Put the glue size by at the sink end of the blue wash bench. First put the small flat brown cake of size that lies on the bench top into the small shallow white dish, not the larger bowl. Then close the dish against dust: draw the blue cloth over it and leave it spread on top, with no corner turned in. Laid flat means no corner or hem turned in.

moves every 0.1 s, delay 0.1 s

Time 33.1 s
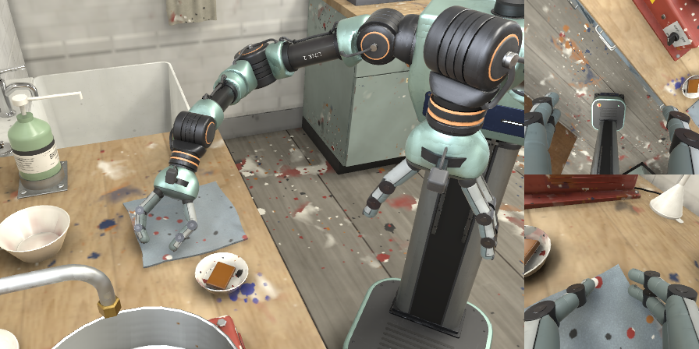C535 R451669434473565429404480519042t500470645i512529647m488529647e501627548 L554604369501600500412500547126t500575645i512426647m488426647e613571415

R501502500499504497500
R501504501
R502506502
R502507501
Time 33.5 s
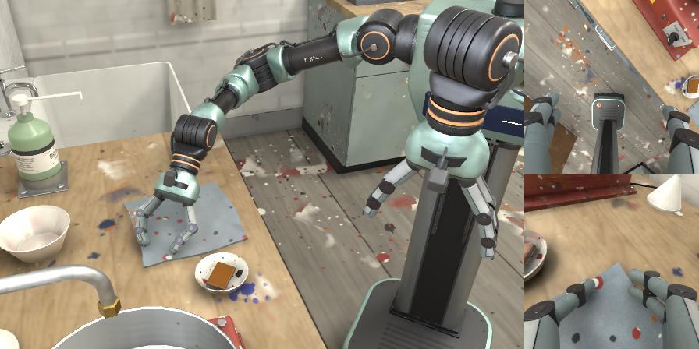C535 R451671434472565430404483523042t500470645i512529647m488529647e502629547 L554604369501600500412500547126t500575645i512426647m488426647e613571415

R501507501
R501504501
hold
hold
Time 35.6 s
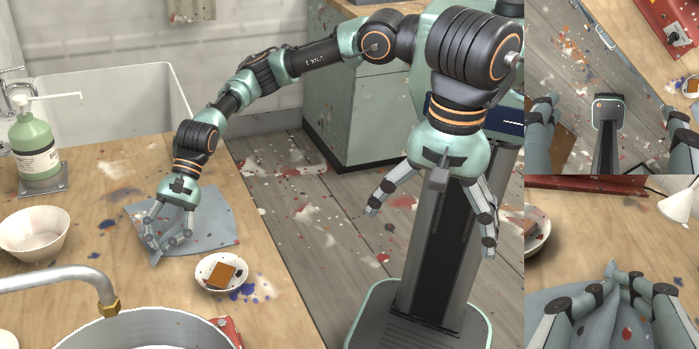C535 R451673434471565429406469509000t500494642i512509645m488511645e502631547 L554604370501600500412500547126t500575645i512426647m488426647e613571415

Rt500502500i500496499m500494499
hold
Rt500506497i500493497m500491497
Rt500507497i500492497
R501501500m500490497
Rt500507497
R501499501
R501496501t500508497i500492497m500490496
R502491500
R503486500t500507497i500493497m500492496
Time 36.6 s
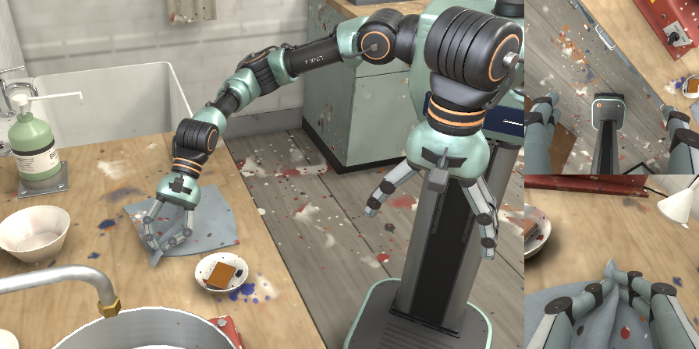C535 R451672434472565430405469509000t500494643i512509645m488510646e502630547 L554604369501600500412500547126t500575645i512426647m488426647e613571415

R505483500t500503499i500496498m500495498
R506483499t500501500i500497499m500496499
R504488499
hold
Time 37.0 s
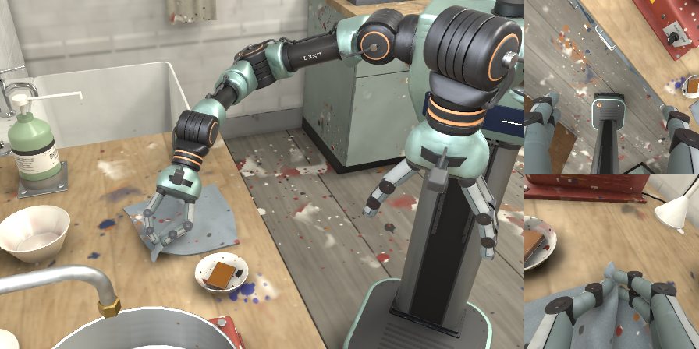C535 R453667433472565430405469509000t500494643i512509646m488511646e500625548 L554604370501600500412500547126t500575645i512426647m488426647e613571415

Rm500495498
hold
hold
R504493498
R506487493500499500500
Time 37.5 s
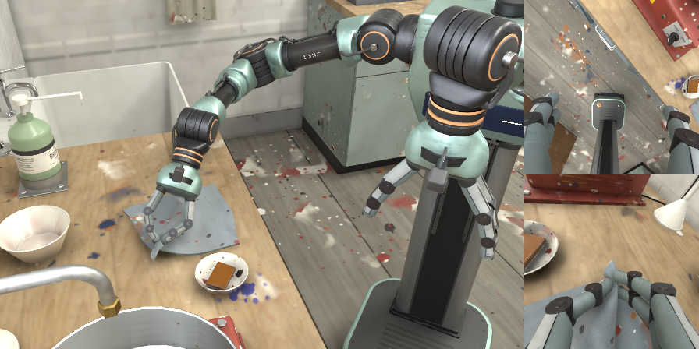C535 R453666433472565430405469509000t500493643i512509646m488510647e500625548 L554604369501600500412500547126t500575645i512426647m488426647e613571415

R511483487500496500500
R515483482500492499500
R522486479500487498500
R527491477500484498500
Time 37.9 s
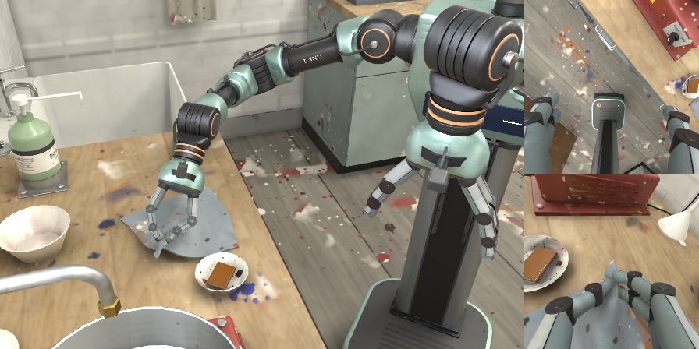C535 R457660427478566428405470502000t500493643i512509646m488510646e501633541 L554604369501600500412500547126t500575645i512426647m488426647e613571415

R532496476499482499500
R533499476499482499500
R534501476500482498500t500503499
R534502477500481498500
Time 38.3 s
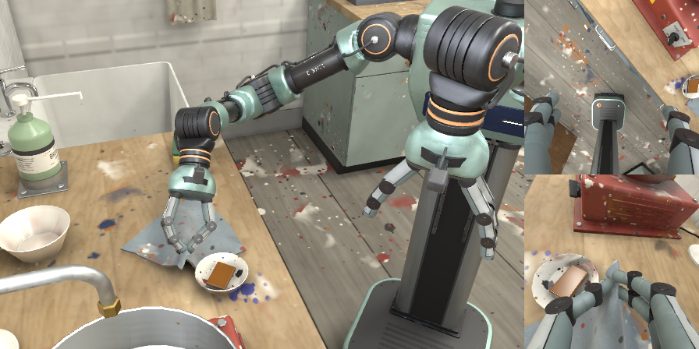C535 R470659417498565424406472478000t500493644i512508646m488510646e505644528 L554604369501600500412500547126t500575645i512426647m488426647e613571416

R534503477500481498500
R533504477499482498500
R532506478499483498500
R530509480500484498500
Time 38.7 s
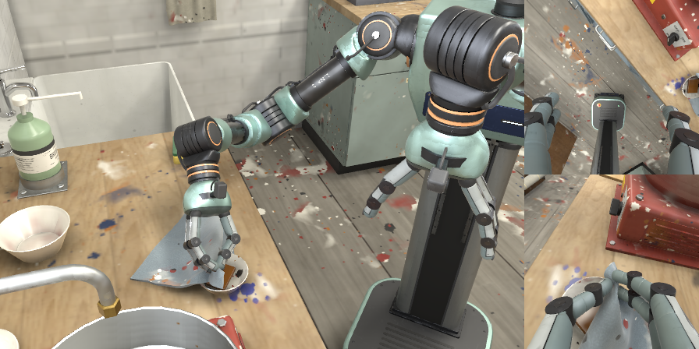C535 R484661407521565426415475454000t500493644i512508645m488509646e510651513 L554604369501600500412500547126t500575645i512426647m488426647e613571416

R527511482500487499500
R523514485500492499500
R518515489500496500500
R513513492
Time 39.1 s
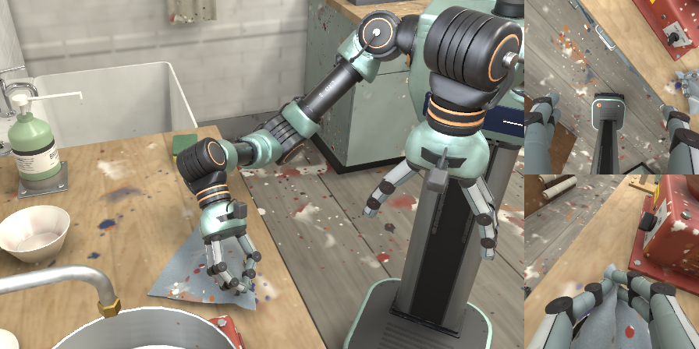C535 R495667399534564431423476441000t500493644i512508645m488509646e516655503 L554604369501600500412500547126t500575645i512426647m488426647e613571416

R510511495
R507508497
R504504499
hold
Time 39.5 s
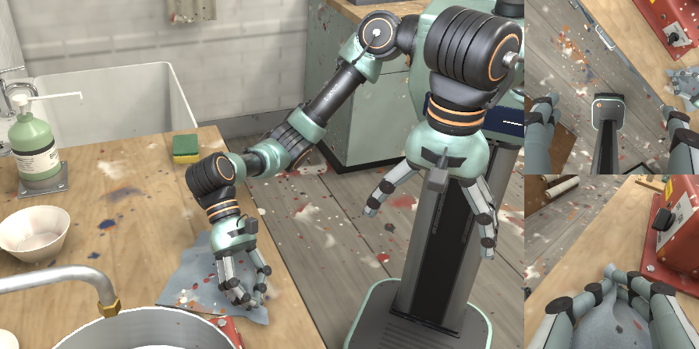C535 R498671397534564431423476440000t500493644i512508645m488509646e519657502 L554604369501600500412500547126t500575645i512426647m488426647e613571416

hold
hold
R501502500t500501499i500499499m500498499
R501504499t500493501i500506501m500505500
R502504499t500484501i500515501m500513500
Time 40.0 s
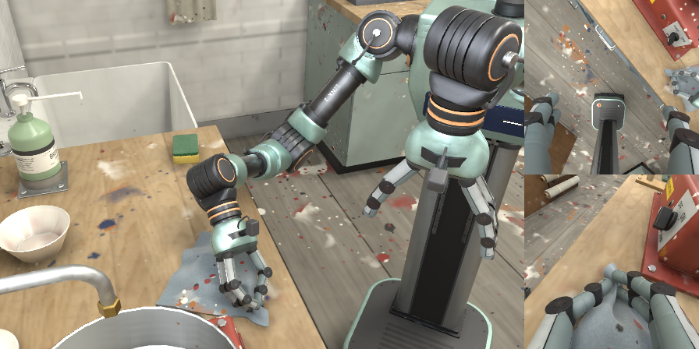C535 R498672397534564431423476440000t500492644i512508645m488509646e519657502 L554604369501600500412500547126t500575645i512426647m488426647e613571416

R501503500t500482501i500517501m500516501
Rt500486501m500516502
Rm500513501
R501501501501500499500t500494501m500510500
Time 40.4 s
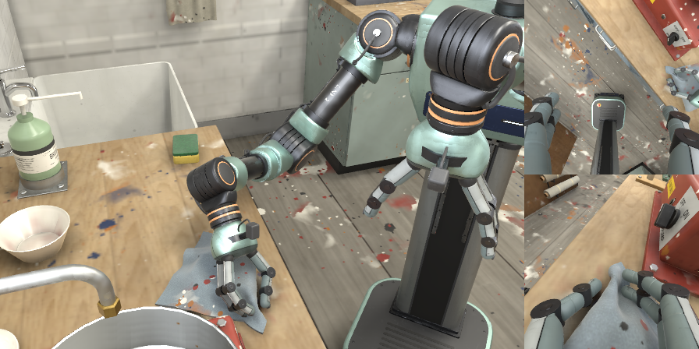C535 R498673396533564431423476441029t500478644i512524646m488524646e519658502 L554604370501600500412500547126t500575645i512426647m488426647e613571416

R502500501501501499500t500494501m500502500
R502498501501502499500t500493501m500498500
R502495501502502498500t500493502m500496500
R500489502
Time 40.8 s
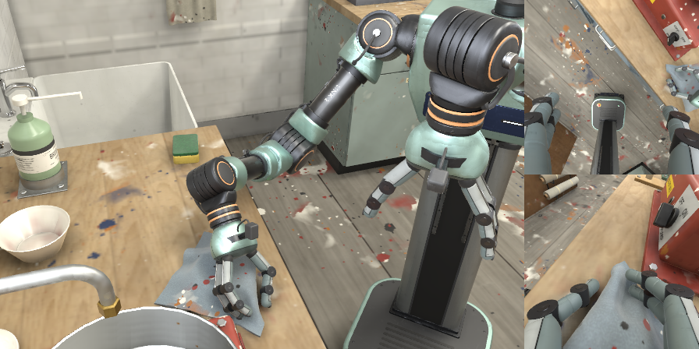C535 R498673397533564431422478442036t500473645i512525646m488528646e519657501 L554604369501600500412500547126t500575645i512426647m488426647e613571416

R499481504t500499501m500498500
R497473509t500502499
R494469516t500503499
R486473528
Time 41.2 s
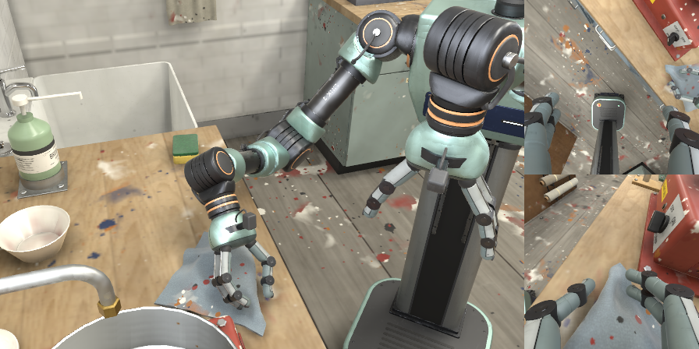C535 R497665399534565432421480442037t500471646i512525646m488526646e515654504 L554604369501600500412500547126t500575645i512426647m488426647e613571416

R480481538500500499500
R478490544t500501500
R478496545
R478499544
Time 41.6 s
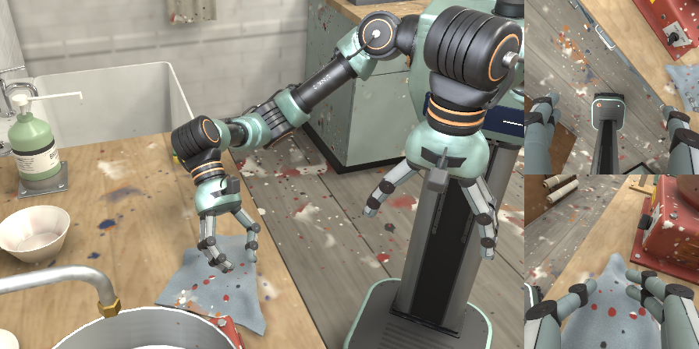C535 R488658415534565432421480442036t500473645i512525646m488526646e505645523 L553604370501600500412500547126t500575645i512426647m488426647e613571416

R480499540
R483502535500500499500
R484507532
R488513526
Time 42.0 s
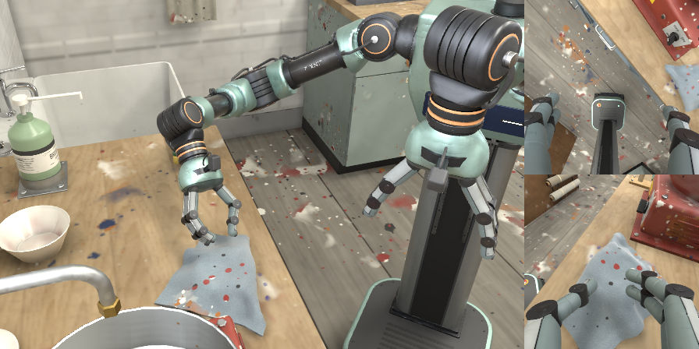C535 R480659431534564432421481442035t500473645i512525646m488526646e500631540 L554604369501600500412500547126t500575645i512426647m488426647e613571415

R491518520
R495521514
R498520509
R500517505
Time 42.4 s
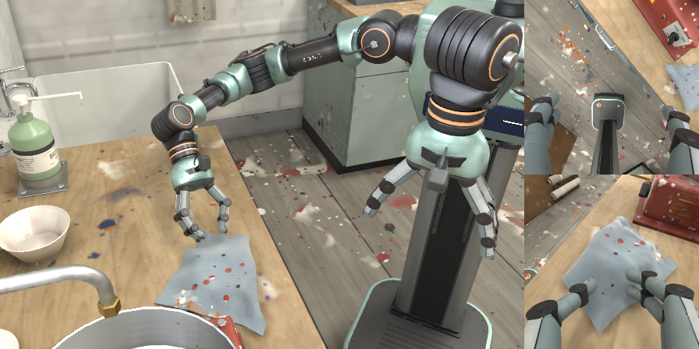C535 R476667438535564431421481442035t500473645i512525646m488526646e500629545 L554604369501600500412500547126t500575645i512426647m488426647e613571415

R500514504
R500510503
R500507503
R498503505
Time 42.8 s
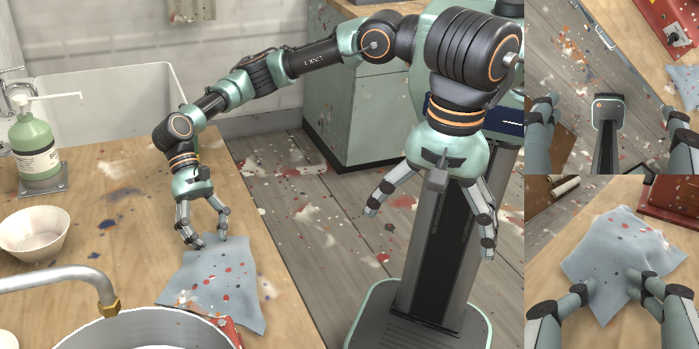C535 R475673439535564431421481442035t500474645i512525646m488526646e501631544 L554604369501600500412500547126t500575645i512426647m488426647e613571415

R494503509
R490503513
R487503518t500498501
R484502522
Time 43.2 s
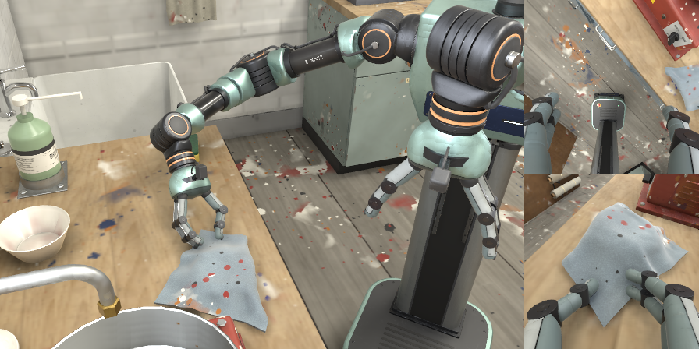C535 R473673442535564431421481442033t500475645i512525646m488526646e500628546 L554604369501600500412500547126t500575645i512426647m488426647e613571416

R480502526t500496501
R478502529t500496501
R478503530
R478503530501500501500t500496501
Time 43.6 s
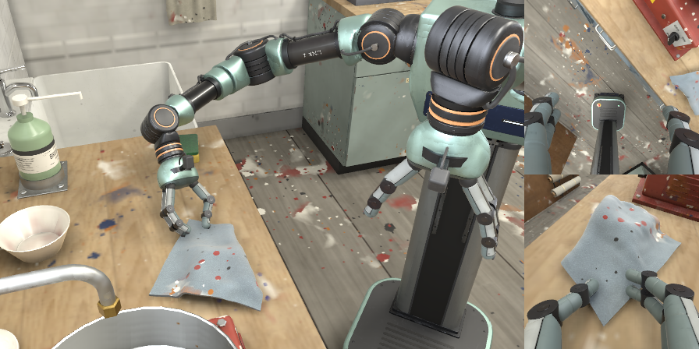C535 R464673452535564431420481442034t500475645i512525646m488526646e499621549 L554604370501600500412500547126t500575645i512426647m488426647e613571416

R477503531
R477503531t500495502m500500501
R477503531
R477503531501501501500
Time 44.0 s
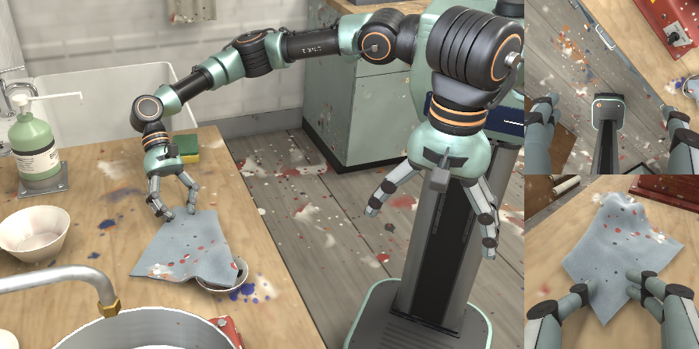C535 R455673464535564431420482443035t500474645i512525646m488526647e498618549 L554604370501600500412500547126t500575645i512426647m488426647e613571416

R477503531
R477503531
R478503529m500499499
R480503526
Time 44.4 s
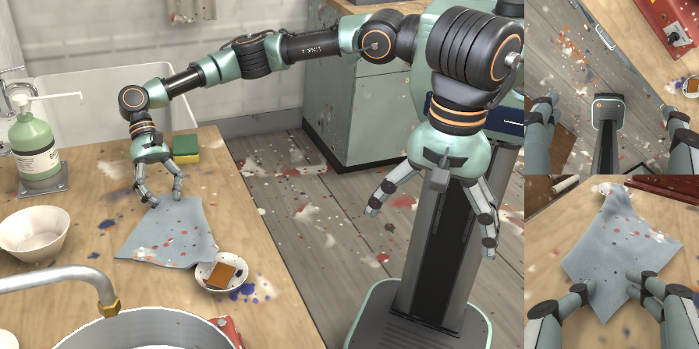C535 R445673476534564431420482443036t500473646i512525646m488526647e497621546 L554604370501600500412500547126t500575645i512426647m488426647e613571416

R483503523
R488503518t500497500
R492504513
R497504508m500501500
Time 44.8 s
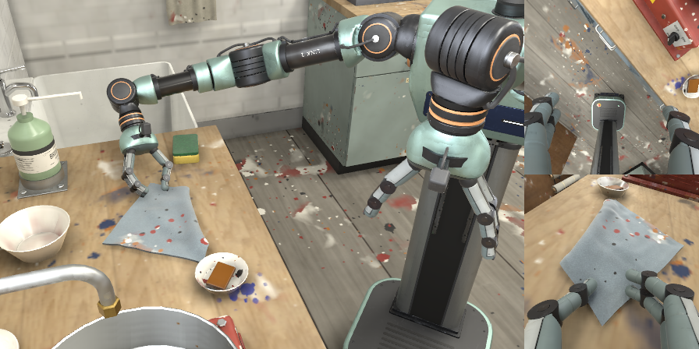C535 R438673484534564431420482443035t500473646i512525646m488525646e496623538 L554604369501600500412500547126t500575645i512426647m488426647e613571416

hold
hold
R500503502t500497501
R500503502500500501500
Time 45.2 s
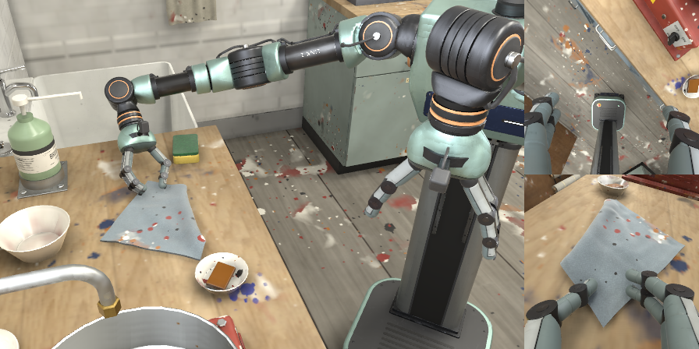C535 R438673485534564431420482443035t500473645i512525646m488526646e495623538 L554604369501600500412500547126t500575645i512426647m488426647e613571416

hold
hold
hold
R501499501e501497501 L502495502e500499499
R501491501e501490501 L502488502e500491499
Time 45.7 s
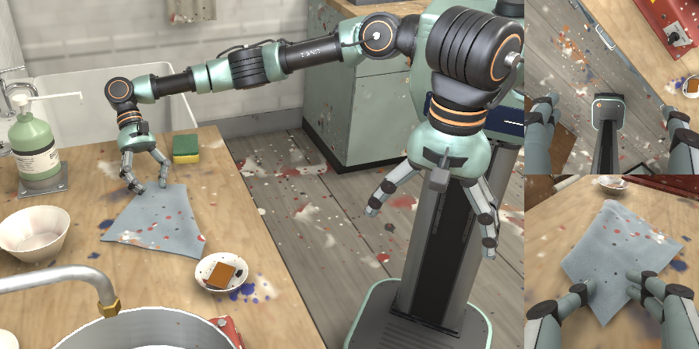C535 R438673485534564431420482443036t500473646i512525646m488526646e495623538 L554603370501600500412500547126t500575645i512426647m488426647e613571415

R501482501e500482501 L502480501e500481500
R502472501t500499500e500476501 L503473501e501473501
R504469501t500502499e500475502 L504471501e501471501
R504471501e500476500 L504474501e500474501
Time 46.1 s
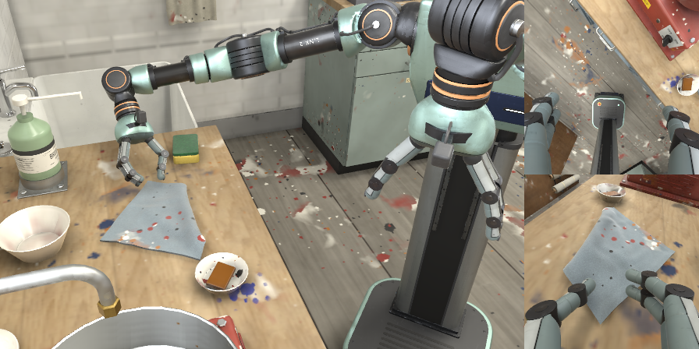C535 R437663486534564431420481443038t500471646i512525646m488526646e496613539 L554593370500600500412500547126t500575645i512426647m488426647e614561416

R503474501e500477499 L503475501e500476500
R502475500t500501500e500478498 L502476501e500477500
R502476500e500478498 L502477501e500478500
R503477500e500479497 L503478502e499479500
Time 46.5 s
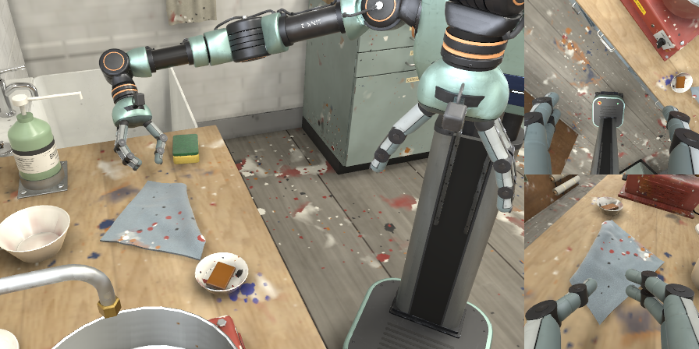C535 R437653485534564431420481443036t500473645i512525646m488526646e496603539 L554583369500600500412500547126t500575645i512426647m488426647e614551416

R503483501e500482494 L503484502e498486499
R503490501 L503492502
hold
L503500502
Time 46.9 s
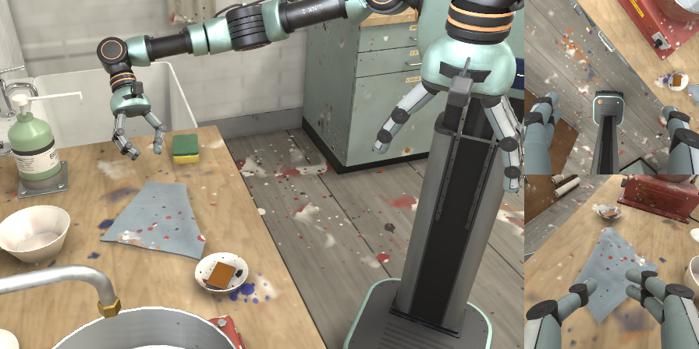C535 R437649486534564431420481443036t500473645i512525646m488526646e496598538 L554579369501600500412500547126t500575645i512426647m488426647e613547415

hold
hold
R510501493t500502500i500498500m500498500
R518506483499498501500t500505500i500496500m500495500
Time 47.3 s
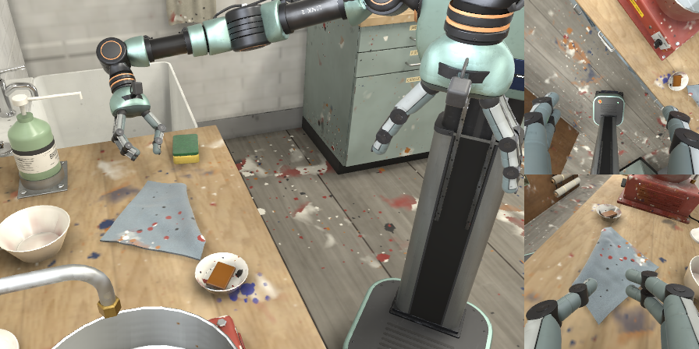C535 R438649484534564431420481443035t500473645i512525646m488525646e496598540 L553579370501600500412500547126t500575645i512426647m488426647e613547415

R524512476499497502500
R526515471499497502500t500505500i500496500m500495500
R527516470499497502500t500501500i500499500m500499500
R524516472499497502500t500507498i500495499m500495499
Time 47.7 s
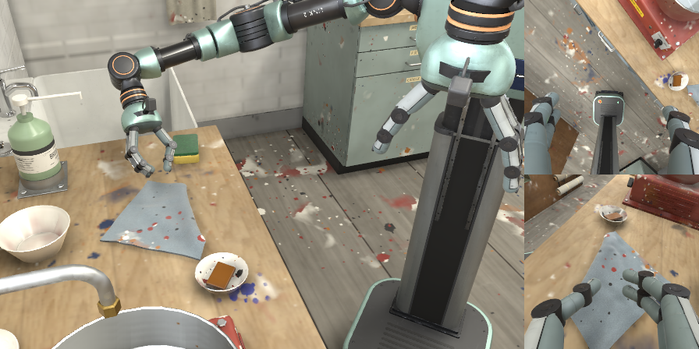C535 R448656473535564432423479440025t500479645i512521646m488520646e499602544 L554579370501600500412500547126t500575645i512426647m488426647e613547415

R520517477499497502500t500502500i500497500m500498500
R517519481499497502500t500506498i500496499m500496499
R512519488499498502500t500499501i500500501m500500501
R508519492i500500501
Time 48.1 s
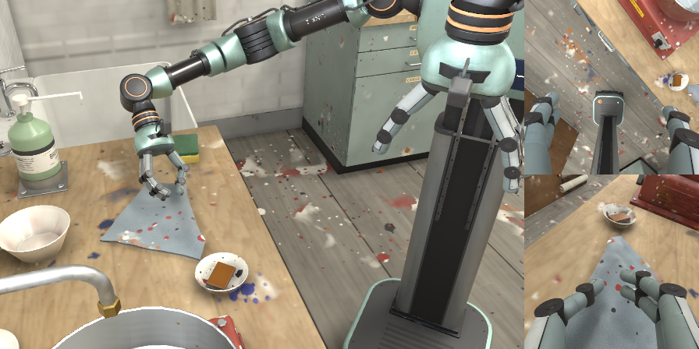C535 R454664464536564433426476437018t500483644i512518646m488517646e501609541 L554579369501600500412500547126t500575645i512426647m488426647e613546416

R505518496499499501500
R504515499500498501500
R503511500t500499500
R503508501500499501500
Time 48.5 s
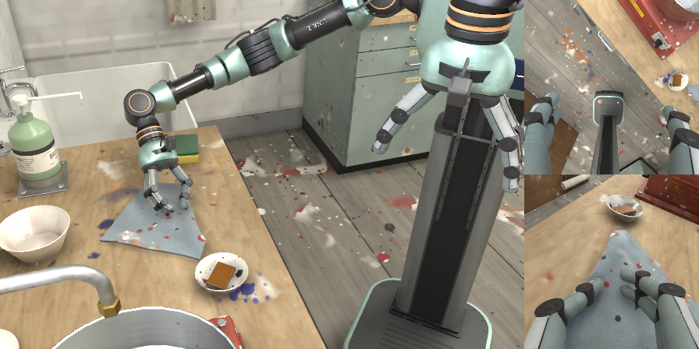C535 R455671463537565433427475436021t500481645i512518647m488518647e503613537 L553579369501600500412500547126t500575645i512426647m488426647e613546416

R506503502
R510500503499499500500
R517500505499498499500
R522500506499498499500t500498501m500500499
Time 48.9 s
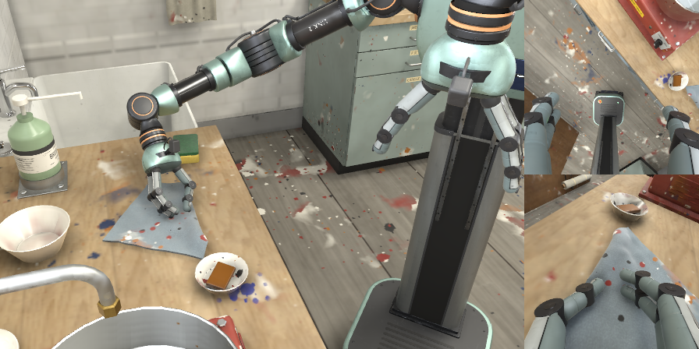C535 R458672464538564433429474435020t500482645i512518647m488519647e504613540 L554579370501600500412500547126t500575645i512426647m488426647e613546416

R527500508498497499500t500497501
R532500510498497499500m500499499
R535500511498496498500
R537500510498496498500t500496502
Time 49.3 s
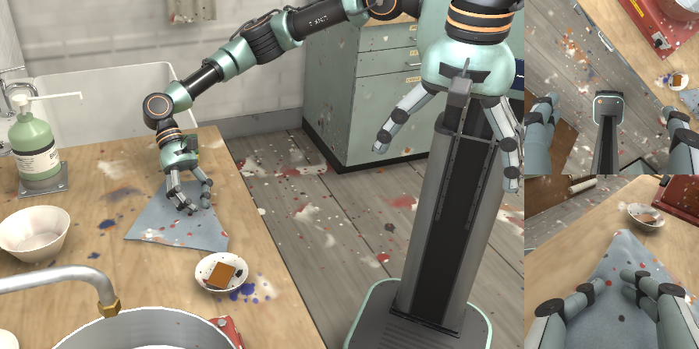C535 R470672467542561433431474432020t500482645i512518647m488519646e505607551 L554579370501600500412500547126t500575645i512426647m488426647e613546416

R537500510497496498500
R538500510497496498500t500495502m500498500
R534499510498496498500
R530499509498497498500t500494502
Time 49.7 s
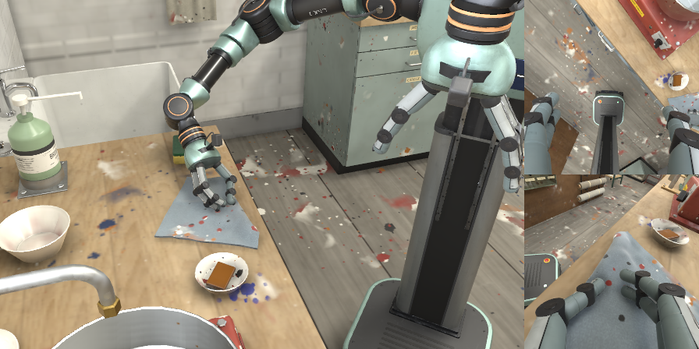C535 R484672470547558433434473430020t500482645i512518647m488519646e503595558 L554579370501600500412500547126t500575645i512426647m488426647e613546416

R524500507499497499500
R518500506499498499500
R511499504t500494501
hold
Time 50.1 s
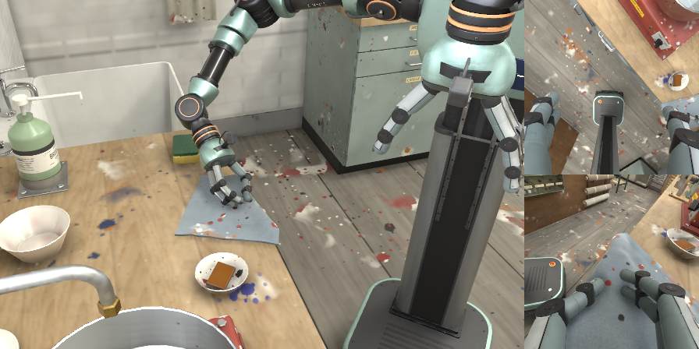C535 R491672472550556434435473429020t500481645i512518647m488518646e501588558 L554579370501600500412500547126t500575645i512426647m488426647e613546416

hold
R503500502
hold
Rt500494502
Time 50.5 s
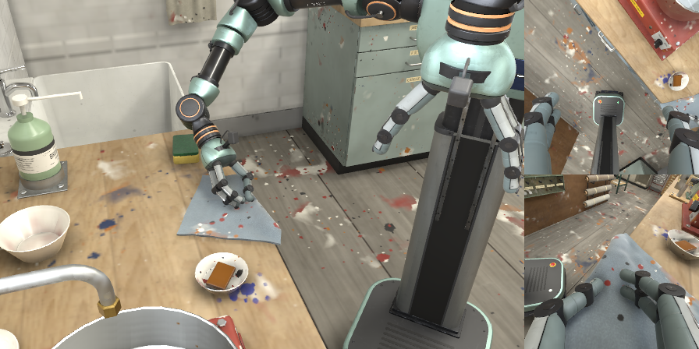C535 R491672472550556434436473429021t500481645i512518647m488518646e501588558 L554579370501600500412500547126t500575645i512426647m488426647e613546416

R502498502
R500491500498499498500
R496484496496499497500
R487481489497500498500t500498501m500500501
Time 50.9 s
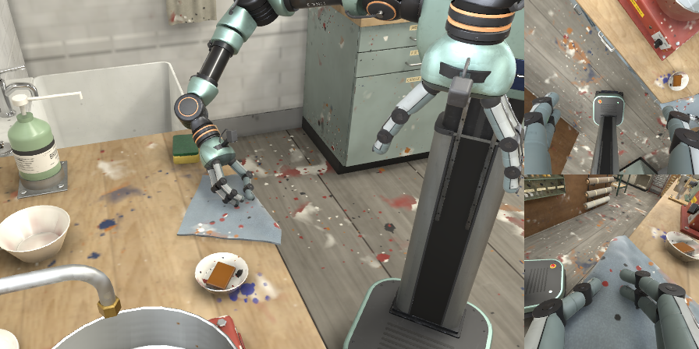C535 R490670471552553433436472429025t500476647i512518647m488518646e501588558 L554579370501600500412500547126t500575645i512426647m488426647e613546416

R478483481499502500500t500503499m500501500
R471488475503505502500t500505499
R467494472506507504500
R468499473507507505500t500503499
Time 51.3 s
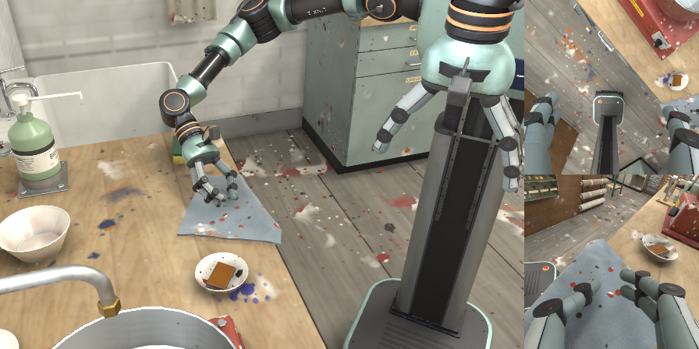C535 R478665462547556432432473432022t500479646i512518647m488518646e503602554 L554579370501600500412500547126t500575645i512426647m488426647e614546416

R471504476506507505500
R478510482505506504500
R486516488503504503500
R493517494502502502500
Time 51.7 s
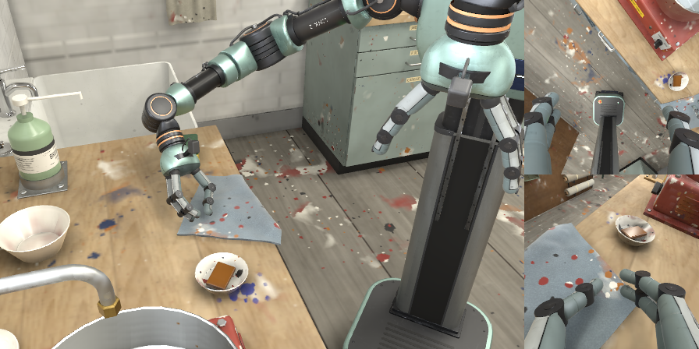C535 R468669454539563433428475435021t500481646i512518647m488518646e505614543 L553579369501600500412500547126t500575645i512426647m488426647e614546416

R498514498
R504506501501501501500
R510502503500501501500
R516502504499500500500t500498501
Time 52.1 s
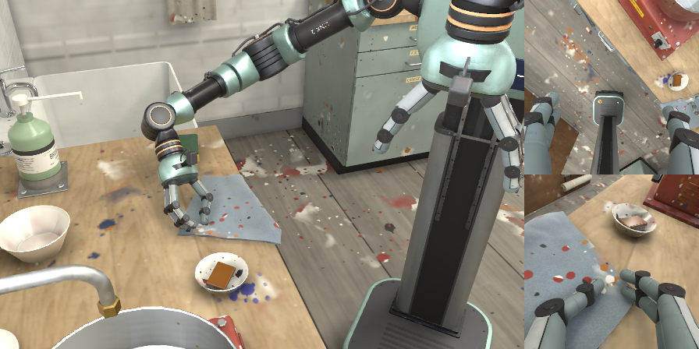C535 R468673453537564433428475436019t500483644i512518647m488519646e506616542 L554579370501600500412500547126t500575645i512426647m488426647e614546416

R520501505
R525501507498499499500t500495502
R529501509498499499500t500494502m500499500
R532501510498499499500t500493502
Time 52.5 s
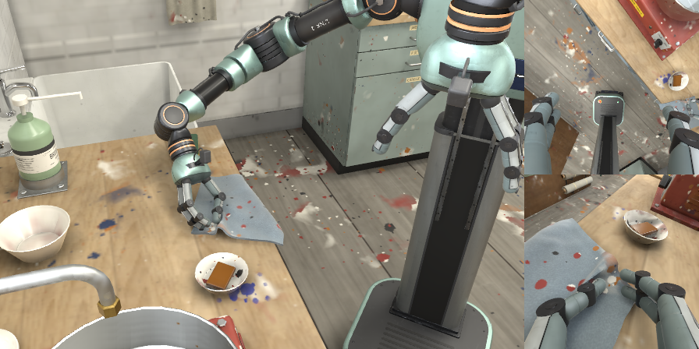C535 R477673455538562432428474436018t500484644i512518647m488520647e507611550 L554579370501600500412500547126t500575645i512426647m488426647e613546416

R532501509498499498500t500492502m500498500
R531501509498498498500
R527501508498498499500t500492503
R524501507498499499500t500492503m500498500
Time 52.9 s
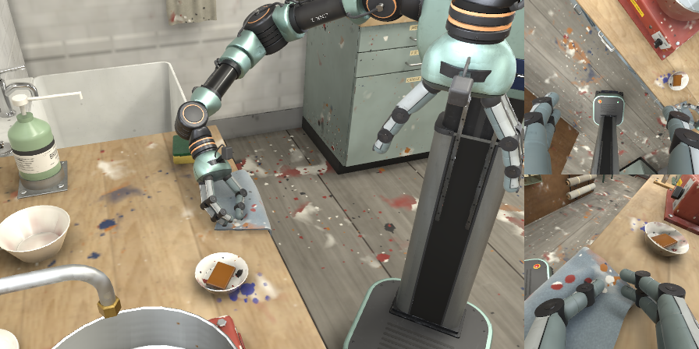C535 R488673458541559431429473435019t500482645i512518647m488519647e506603557 L554579370501600500412500547126t500575645i512426647m488426647e614546416

R521501506
R516501505499499499500t500491502
R513501505t500491502
hold
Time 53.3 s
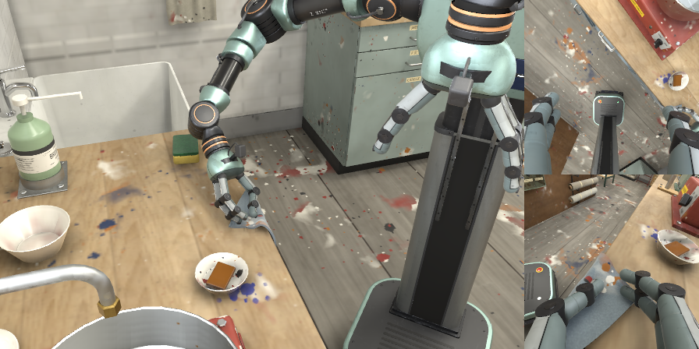C535 R494673459542557430429473435020t500481645i512518647m488518647e505598559 L554579370501600500412500547126t500575645i512426647m488426647e613546416

hold
hold
R503502502t500492503
hold
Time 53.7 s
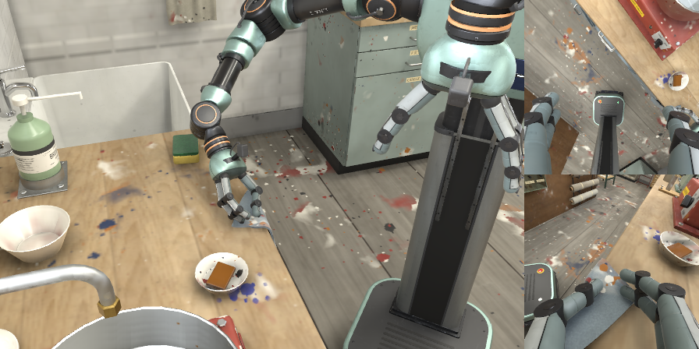C535 R495673460542557430429473435020t500481645i512518647m488518647e505598559 L554579370501600500412500547126t500575645i512426647m488426647e613546416

Rt500491503
hold
hold
Rm500500499
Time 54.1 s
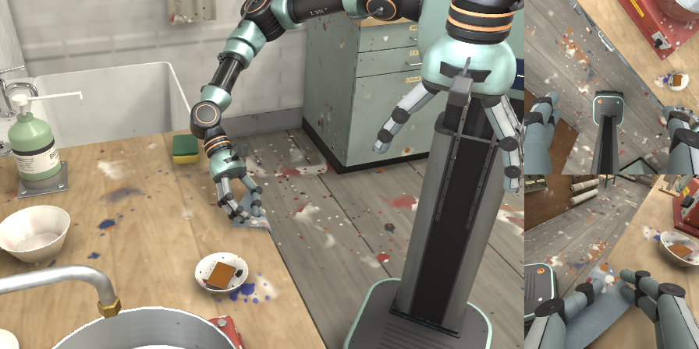C535 R495673460542557430429473435020t500481645i512518647m488518647e505598559 L554579370501600500412500547126t500575645i512426647m488426647e613546416

hold
Rt500490502
hold
Rm500500501
R497501503
R489501504501501501500
